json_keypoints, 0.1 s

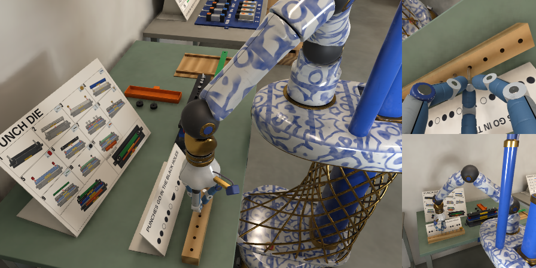R 325 415 918, 0 0 -100, 87 50 1, 6, tips 0 -11 146, 12 6 147, -9 5 147. Base. Camera 233 854 1530, 15 -73 -66, -98 -20 0
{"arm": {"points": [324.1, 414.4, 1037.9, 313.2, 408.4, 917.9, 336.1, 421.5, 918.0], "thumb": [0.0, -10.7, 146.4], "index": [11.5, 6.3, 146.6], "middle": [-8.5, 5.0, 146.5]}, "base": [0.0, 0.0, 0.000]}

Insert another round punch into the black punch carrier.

{"arm": {"points": [329.2, 395.6, 1069.7, 320.9, 390.8, 949.6, 338.2, 400.7, 949.7], "thumb": [0.0, 0.5, 140.1], "index": [-3.0, -2.0, 137.2], "middle": [6.5, -3.4, 136.5]}, "base": [0.0, 0.2, 0.000]}
